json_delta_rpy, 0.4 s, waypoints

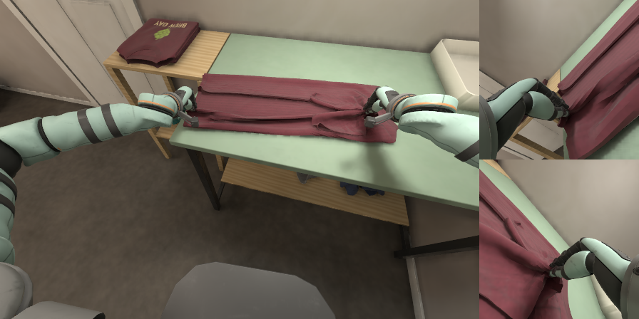R 658 -285 64, 37 0 -93, 93 1 37, 0, tips 12 33 106, 19 42 105, 3 43 105. L 626 248 45, 37 0 -93, -93 -1 -37, 0, tips 12 -34 105, 18 -40 105, 4 -41 105. Base. Camera 181 12 478, 52 11 -85, 15 -99 -3

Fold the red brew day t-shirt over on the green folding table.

{"right": {"position": {"x": 2.2, "y": 0.0, "z": -1.9}, "rotation": {"roll": -0.4, "pitch": -0.5, "yaw": 0.0}, "thumb": {"thumb_x": 5.8, "thumb_y": 36.3, "thumb_z": -19.8}, "index": {"index_x": -4.2, "index_y": -22.5, "index_z": -12.9}, "middle": {"middle_x": 1.3, "middle_y": -10.9, "middle_z": -6.4}}, "left": {"position": {"x": 1.3, "y": 0.1, "z": -0.9}, "rotation": {"roll": 0.0, "pitch": -0.1, "yaw": 0.0}, "thumb": {"thumb_x": 4.9, "thumb_y": -34.8, "thumb_z": -19.7}, "index": {"index_x": -4.0, "index_y": 21.8, "index_z": -13.4}, "middle": {"middle_x": 0.4, "middle_y": 10.7, "middle_z": -6.5}}, "base": {"forward": -0.1, "left": 0.0, "turn_left": 0.0}}
